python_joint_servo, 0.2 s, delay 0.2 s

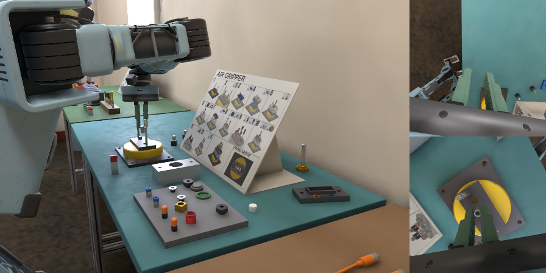R joints 117 4 -101 88 101 -91 -147, 421 12 108, -15 -18 -97, -76 65 0, 11. L joints 126 65 -78 107 -77 111 -75, 441 360 304, 1 0 -100, 86 -50 0, 22. Torso joints 435. Base. Camera -224 -891 381, 69 67 -28, 69 -72 -1
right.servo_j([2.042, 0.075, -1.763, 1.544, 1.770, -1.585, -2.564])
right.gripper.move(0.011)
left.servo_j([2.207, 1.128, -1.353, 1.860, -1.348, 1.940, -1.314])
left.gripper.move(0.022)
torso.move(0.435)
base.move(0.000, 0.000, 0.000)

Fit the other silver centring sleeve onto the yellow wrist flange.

right.servo_j([2.026, 0.073, -1.781, 1.542, 1.755, -1.565, -2.564])
right.gripper.move(0.000)
left.servo_j([2.206, 1.128, -1.354, 1.860, -1.349, 1.939, -1.314])
